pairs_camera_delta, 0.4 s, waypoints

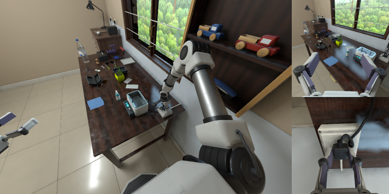R 166 90 853, 17 61 77, -48 -64 61, 35. L -470 77 388, 22 -65 73, 98 18 -13, 96. Camera 741, 0 -69 -72

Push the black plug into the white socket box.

R: position x=+0 y=-2 z=+0 rotation rx=+0.5 ry=-0.3 rz=+0.3 grip=+21 | L: position x=+0 y=+1 z=+0 rotation rx=+0.0 ry=+0.0 rz=+0.0
